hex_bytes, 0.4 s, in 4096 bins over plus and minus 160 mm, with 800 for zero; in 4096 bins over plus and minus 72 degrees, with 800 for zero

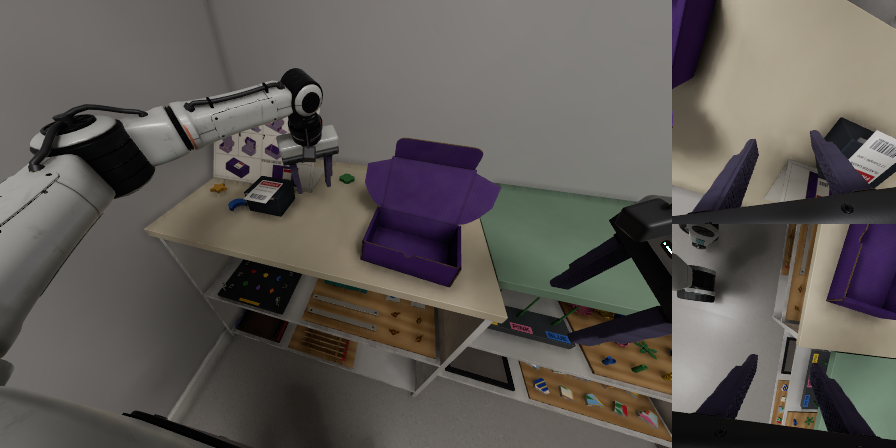R 345 308 160, 4 98 17, 26 -17 95, 70. L -62 337 539, 0 94 34, -96 10 -28, 70. Base. Head 15 42. Camera 1331, 0 67 74, 100 0 0

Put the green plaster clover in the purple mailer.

80080080080080080073354898788B8126E5984737800800800800800
